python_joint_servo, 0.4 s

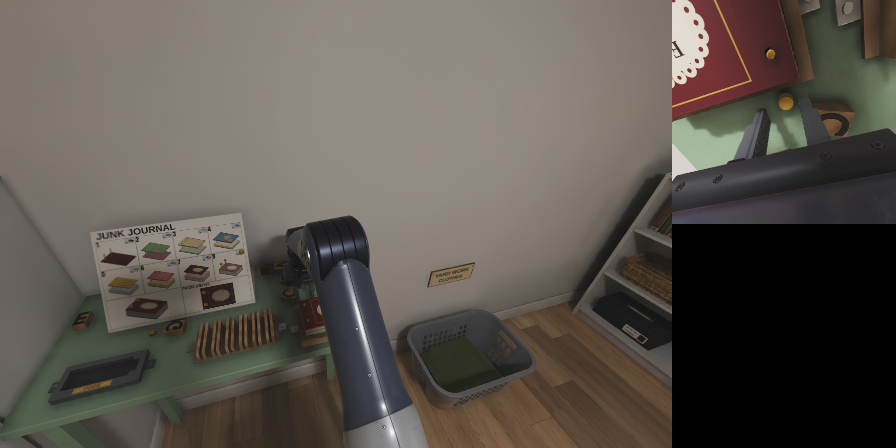R joints 3 55 60 0 64 5, 635 -31 38, 1 0 -100, 13 99 0, 36. Torso joints 498. Base. Camera 24 118 696, 78 -33 -53, -39 -92 0
arm.servo_j([0.053, 0.968, 1.050, -0.003, 1.114, 0.079])
arm.gripper.move(0.036)
torso.move(0.498)
base.move(0.000, 0.000, 0.000)

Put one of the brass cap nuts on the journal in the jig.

arm.servo_j([0.052, 1.002, 1.069, 0.006, 1.061, 0.076])
arm.gripper.move(0.030)
